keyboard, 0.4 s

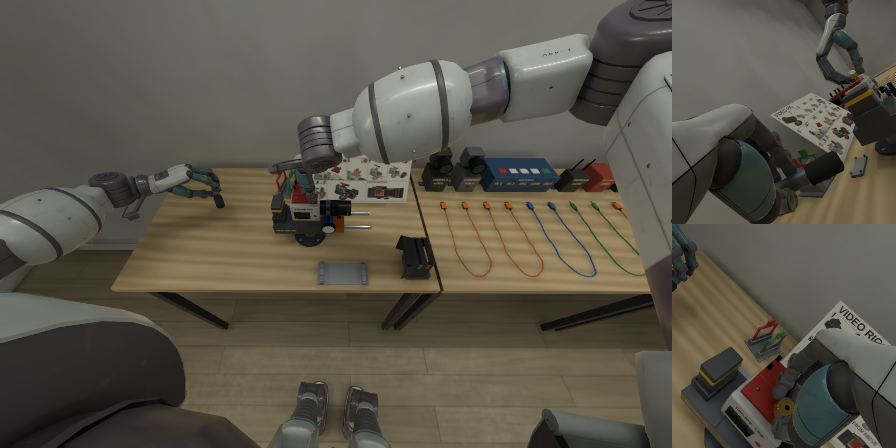R -81 495 474, 1 100 -7, -28 7 96, 19, tips 19 38 153, 33 76 154, 9 78 155. L -430 562 556, 55 77 33, -67 64 -38, 14, tips 21 -39 153, 34 -73 155, 8 -74 154. Base. Head 8 54. Camera 718, 0 81 59, 100 0 0

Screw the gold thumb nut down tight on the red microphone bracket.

R> d1 e48 j1 x15 index 1 1 1 middle 0 -1 -1 L> x14
